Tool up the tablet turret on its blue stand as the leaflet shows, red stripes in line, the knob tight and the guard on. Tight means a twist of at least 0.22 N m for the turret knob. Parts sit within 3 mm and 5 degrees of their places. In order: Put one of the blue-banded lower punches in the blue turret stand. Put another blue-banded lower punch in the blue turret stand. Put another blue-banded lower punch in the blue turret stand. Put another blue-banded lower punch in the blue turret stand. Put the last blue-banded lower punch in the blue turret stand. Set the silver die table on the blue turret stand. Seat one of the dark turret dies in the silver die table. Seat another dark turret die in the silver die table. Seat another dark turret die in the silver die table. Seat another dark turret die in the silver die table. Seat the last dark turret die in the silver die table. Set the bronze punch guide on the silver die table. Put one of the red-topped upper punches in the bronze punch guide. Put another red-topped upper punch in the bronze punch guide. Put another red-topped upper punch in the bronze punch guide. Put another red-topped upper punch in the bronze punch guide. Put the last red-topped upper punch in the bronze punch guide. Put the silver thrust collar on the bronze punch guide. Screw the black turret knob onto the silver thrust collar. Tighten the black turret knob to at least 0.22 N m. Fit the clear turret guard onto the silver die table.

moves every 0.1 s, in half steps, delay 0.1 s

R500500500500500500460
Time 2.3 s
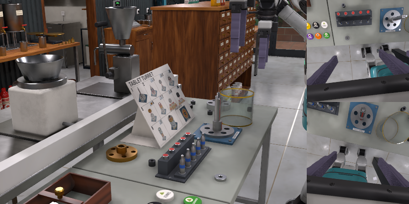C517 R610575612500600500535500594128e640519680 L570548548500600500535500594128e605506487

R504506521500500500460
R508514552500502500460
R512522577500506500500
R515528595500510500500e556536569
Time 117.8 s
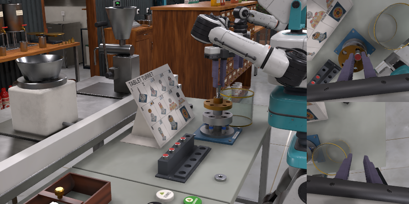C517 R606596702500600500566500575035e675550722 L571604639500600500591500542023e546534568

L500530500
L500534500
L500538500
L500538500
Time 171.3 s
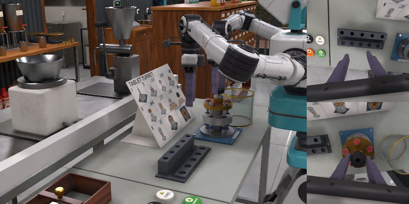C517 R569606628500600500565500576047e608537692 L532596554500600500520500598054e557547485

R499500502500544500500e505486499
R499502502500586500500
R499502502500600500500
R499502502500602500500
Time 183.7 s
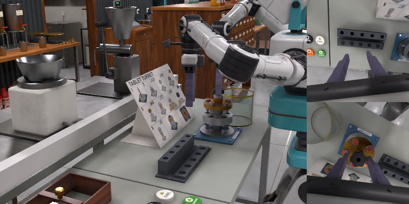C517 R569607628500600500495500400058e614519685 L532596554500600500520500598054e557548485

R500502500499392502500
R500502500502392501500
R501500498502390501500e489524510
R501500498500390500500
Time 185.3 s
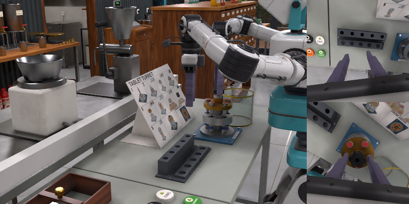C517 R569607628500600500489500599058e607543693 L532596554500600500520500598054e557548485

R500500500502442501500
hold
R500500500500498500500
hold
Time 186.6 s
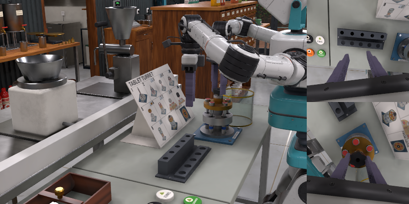C517 R569607628500600500455500589047e606545693 L532596554500600500520500598054e557547485

R498500503500590500500
R498500503500606500500e507476497
R498500503500610500500
R498500503500612500500
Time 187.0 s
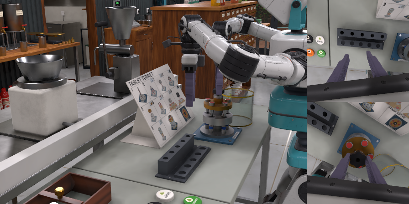C517 R569607628500600499518501598047e607542693 L532596554500600500520500598054e557547485

R498500503500612500500
R498500503500610500500e508474495
R498500503500610500500
R498500503500610500500
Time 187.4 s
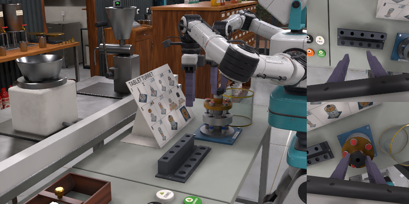C517 R569607628500600500585500553047e608537692 L532596554500600500520500598054e557547485

R498500503500612500500
R498500503500612500500e510472492
R498500503498610499500
R498500503498610499500
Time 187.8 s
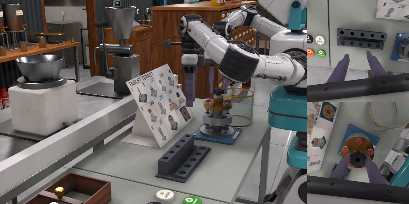C517 R569607628500600500596500473047e610532691 L533596554500600500520500598054e557548485

R498500503500612500500e512468488
R498500503500612500500
R498500503500610500500
R498500503500610500500
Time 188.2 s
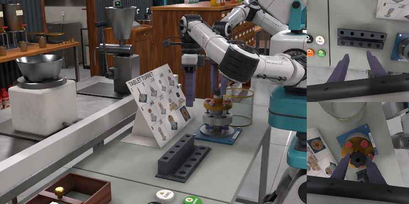C517 R569607628499600500545500411047e612525688 L533596554500600500520500598054e557548485

R498500503498610499500e513466482
R498500503498610499500
R498500503500612500500
R498500503500612500500
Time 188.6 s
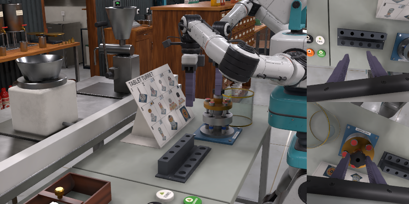C517 R569607628500600500466500406047e614519684 L532596554500600500520500598054e557547485

R499500502500610500500
R499500502500610500500e516462470
R499500502499610502500
R499500502500610500500
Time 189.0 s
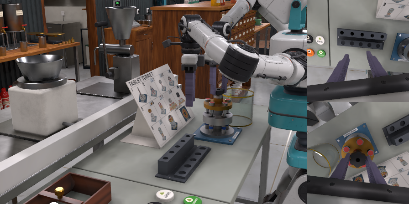C517 R569607628500600500408500462047e617511678 L532596554500600500520500598054e557547485

R498500503500600500500
R498500503499560502500
hold
hold
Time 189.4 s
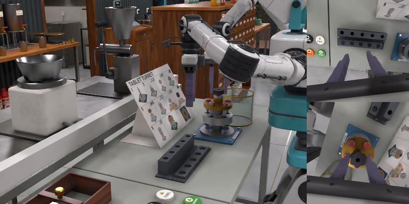C517 R569607628500600500402500518047e620506672 L532596554500600500520500598054e557547485

R498500503500500500500
hold
hold
R500500500
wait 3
R499500502500500500511
hold
hold
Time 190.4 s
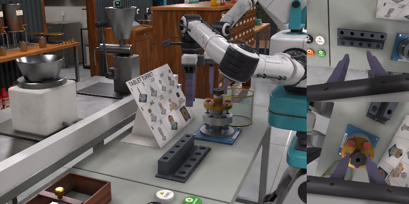C517 R569607628500600500402500519047e620506672 L532596554500600500520500598054e557547485

R500500500
R501500498500494500500
R500500500500458500500
R499500502500416500500
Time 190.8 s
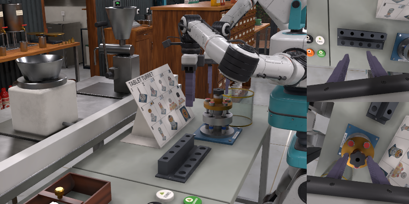C517 R569607628500600500401500517058e620506672 L532596554500600500520500598054e557547485

R499500502500394500500
R500500500499390502500
R498500499499392502500
R500502500502392501500
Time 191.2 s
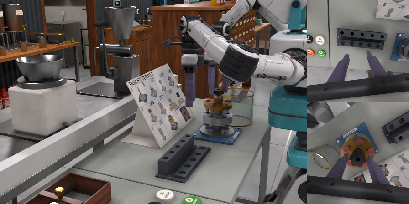C517 R569607628500600499415500448058e617512680 L532596554500600500520500598054e557547485

R500502500502390501500
R500500500500390500500e489530519
R500500500500390500500
R500500500500390500500
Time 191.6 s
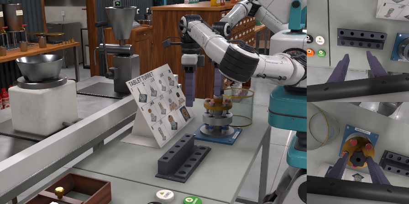C517 R569607628500600500481500402058e614520685 L532596554500600500520500598054e557547485

R500500500500392500500
R500500500500392500500
R500500500500390500500e491524511
R500502500500390500500
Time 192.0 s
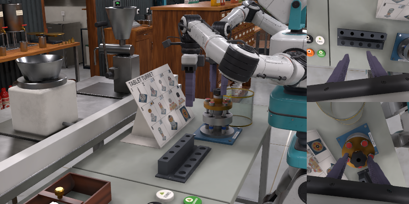C517 R569607628500600500560500420058e611527689 L532596554500600500520500598054e557547485

R500500500502392501500
R500500500500392500500
R500500500500390500500e493524508
R500502500500390500500
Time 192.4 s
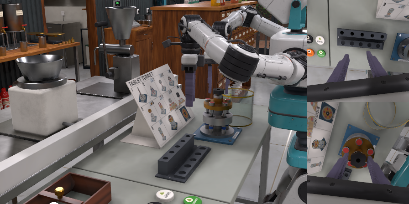C517 R569607628500600500599500490058e609533691 L532596554500600500520500598054e557547485

R500500500500390500500
R500500500500390500500
R500500500502390501500e495518501
R500500500502390501500
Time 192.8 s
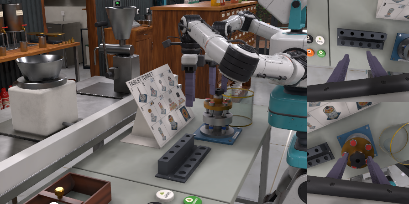C517 R569607628500600499574501567058e608539693 L532596554500600500520500598054e557547485

R501500498500392500500
R500500500500392500500e495516501
R500500500502390501500
R500500500502394501500
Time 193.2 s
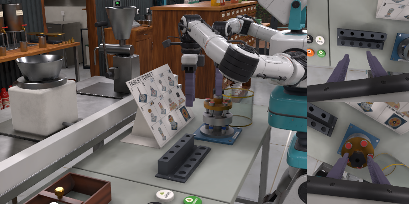C517 R569607628500600499501501600058e607543694 L532596554500600500520500598054e557547485

R500502500500432500500
R500500500500476500500
hold
R500500500
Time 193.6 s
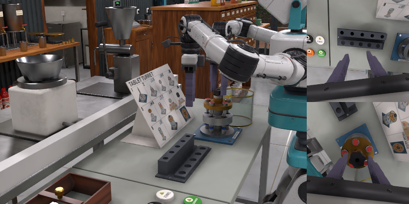C517 R569607628500600499451500587058e606546694 L532596554500600500520500598054e557547485

R500502500500500500460
R500500500500500500460
R500500500500500500460
hold
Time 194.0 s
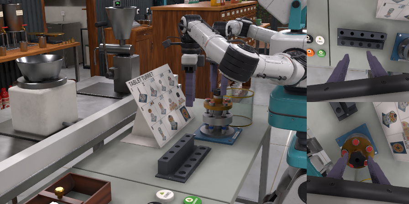C517 R569608628499600500451500587058e606546694 L532596554500600500520500598054e557547485

hold
R498500503500502500490
R498500503500506500490
R498500503500542500490
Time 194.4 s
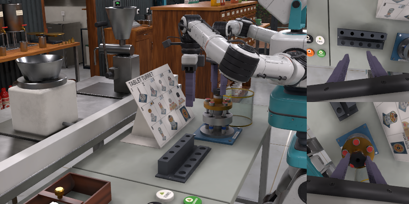C517 R569608628500600499451501587047e606546694 L532596554500600500520500598054e557547485

R498500503500584500500e505480499
R498500503500606500500
R498500503500610500500
R498500503500612500500
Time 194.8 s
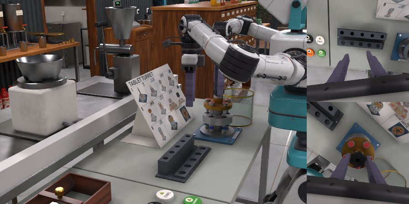C517 R569608628499600500501500600047e607543693 L532596554500600500520500598054e557547485

R498500503498612499500e507478497
R499500502498612499500
R499500502500612500500
R499500502500610500500e508474495
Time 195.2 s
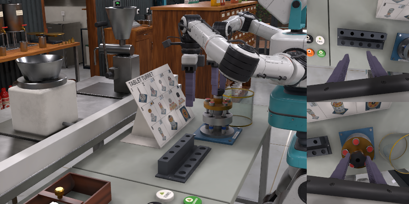C517 R569608628500600500575500566047e608538693 L532596554500600500520500598054e557547485

R499500502498610499500
R499500502498610499500
R498500503500610500500e510472492
R499500502500610500500
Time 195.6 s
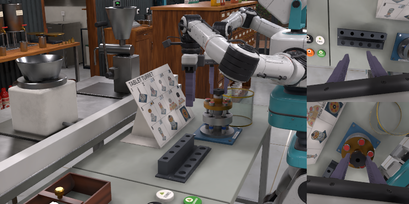C517 R569608628500600500599500489047e609533691 L533596554500600500520500598054e557547485

R498500503500610500500
R498500503498610499500
R498500503498610499500e511468486
R498500503498612499500
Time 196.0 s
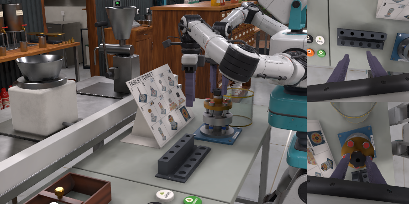C517 R569608628500600500559500420047e611527689 L533596554500600500520500598054e557547485

R496500502498612499500
R498500503498610499500
R498500503499610502500
R498500503499610502500e516464477
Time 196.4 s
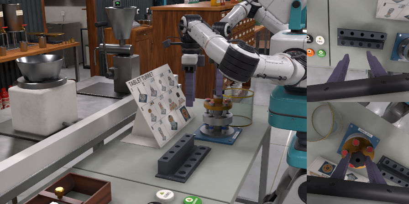C517 R570608628500600500480500402047e613520685 L533596554500600500520500598054e557547485

R498500503499610502500
R498500503499610502500
R498500503500610500500
R498500503500610500500
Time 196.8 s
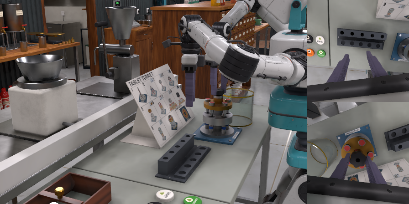C517 R569608628500600500414500449047e616513680 L532596554500600500520500598054e557547485

R498500503500604500500
R498500503500568500500
R498500503500526500500
hold
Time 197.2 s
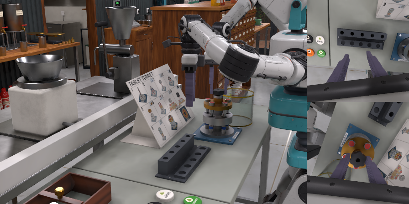C517 R569608628500600499401500516047e619507674 L532596554500600500520500598054e557547485

hold
R500500500
hold
hold
hold
R500500500500500500511
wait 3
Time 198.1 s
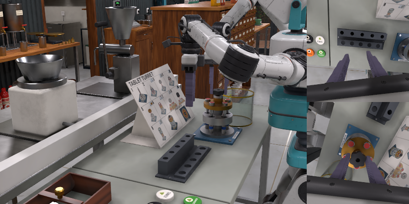C517 R569608628500600499402500518047e619507674 L532596554500600500520500598054e557547485

hold
hold
R499500502500488500500
R499500502500448500500
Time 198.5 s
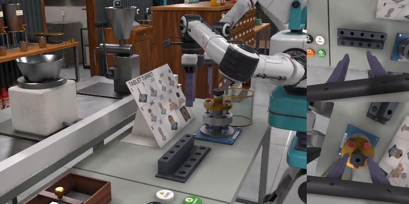C517 R569608628500600500401500517058e619507674 L532596554500600500520500598054e557547485

R499500502502414501500
R499500502502400501500
R500500500500398500500
R500500500500398500500
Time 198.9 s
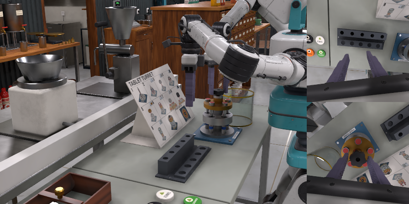C517 R569608628500600500411500455058e617512679 L532596554500600500520500598054e557547485

R499500502500398500500
R500500500500398500500
R500500500500398500500e491526518
R500500500500398500500
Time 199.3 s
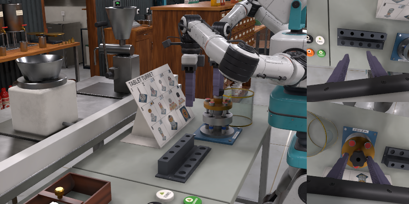C517 R569608628500600500468500405058e614520685 L532596554500600500520500598054e557547485

R498500499500398500500
R500502500500398500500
R500502500500398500500
R500500500500398500500e494522510
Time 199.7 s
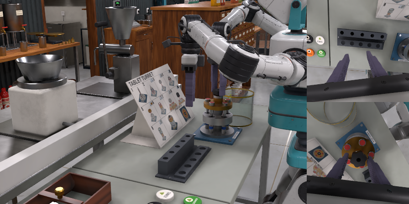C517 R569608628500600500543500410058e611526689 L532596554500600500520500598054e557547485

R500500500500398500500
R500500500500398500500
R500500500500398500500
R500500500500398500500
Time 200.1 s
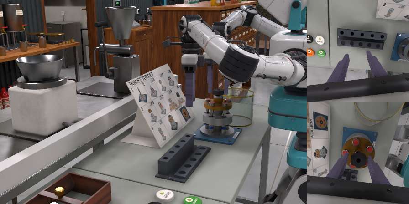C517 R569608628500600500594500466058e610532691 L532596554500600500520500598054e557548485

R500500500500398500500e494518506
R500500500500398500500
R500500500500398500500
R500502500500398500500
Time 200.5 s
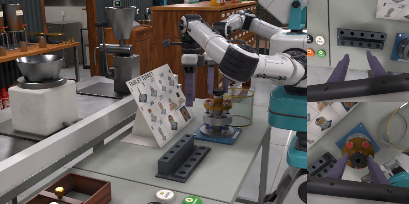C517 R569608628500600500591500542058e608537692 L532596554500600500520500598054e557547485

R500502500502400501500
R501500498502398501500e496514502
R501500498500398500500
R500500500500398500500
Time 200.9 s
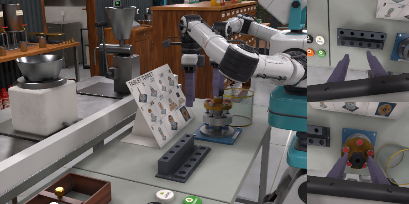C517 R569608628499600500536500593058e607541693 L532596554500600500520500598054e557547485

R499500502500398500500
R500500500502398501500e497510501
R500500500502410501500
R500500500500450500500
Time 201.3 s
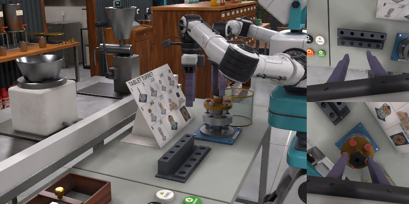C517 R569608628499600500462500592058e606545694 L532596554500600500520500598054e557547485

R500500500500486500500
R500500500500498500500
hold
hold
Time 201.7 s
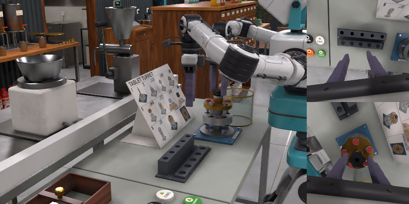C517 R569608628499600500449500586058e606546694 L532596554500600500520500598054e557547485

R500500500500502500460
R500500500500500500460
R500500500500500500460
hold
R498500503502502501490
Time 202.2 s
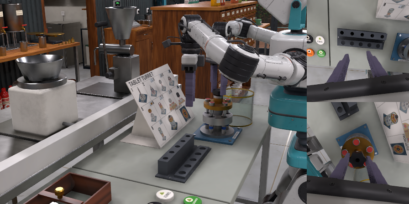C517 R569608628500600499449501586047e606546694 L532596554500600500520500598054e557547485

R498500503502500501490
R498500503502512501490
R498500503502552501500
R498500503500588500500
